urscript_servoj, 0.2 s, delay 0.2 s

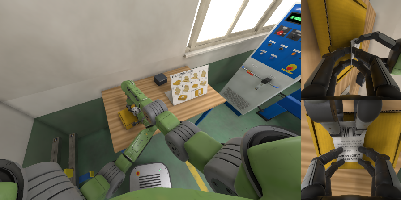R joints -28 48 16 18 33 -106 -54, 585 69 92, -8 -4 -100, -42 91 -1, 35, tips 18 -26 146, 18 26 146, -18 26 146, -18 -25 146. L joints -43 -18 42 69 -23 -89 -80, 523 38 101, 72 33 -61, 55 26 79, 0, tips 19 5 146, 18 -4 145, -18 -4 145, -18 6 145. Torso joints 807. Base. Head -7 53. Camera 108 -7 825, 60 -8 -80, -12 -99 0
servoj([-0.4867, 0.8362, 0.2847, 0.3189, 0.5812, -1.8437, -0.9347]) # right
rq_move(183) # right
set_thumb([0.018, -0.026, 0.146]) # right
set_index([0.018, 0.026, 0.146]) # right
set_middle([-0.018, 0.026, 0.146]) # right
set_ring([-0.018, -0.025, 0.146]) # right
servoj([-0.7522, -0.3106, 0.7314, 1.2113, -0.4036, -1.5590, -1.3963]) # left
rq_move(255) # left
set_thumb([0.019, 0.005, 0.146]) # left
set_index([0.018, -0.004, 0.145]) # left
set_middle([-0.018, -0.004, 0.145]) # left
set_ring([-0.018, 0.006, 0.145]) # left
set_torso([0.807])
set_base([0.000, 0.000, 0.0000])
set_head([-0.1242, 0.9209])

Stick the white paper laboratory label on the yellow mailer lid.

servoj([-0.4843, 0.8574, 0.2157, 0.3187, 0.5561, -1.7770, -0.9702]) # right
set_thumb([0.018, -0.026, 0.147]) # right
set_ring([-0.018, -0.026, 0.146]) # right
servoj([-0.7481, -0.3061, 0.7311, 1.2069, -0.4008, -1.5567, -1.4009]) # left
set_thumb([0.019, -0.018, 0.130]) # left
set_index([0.017, 0.023, 0.129]) # left
set_middle([-0.019, 0.022, 0.129]) # left
set_ring([-0.019, -0.027, 0.122]) # left
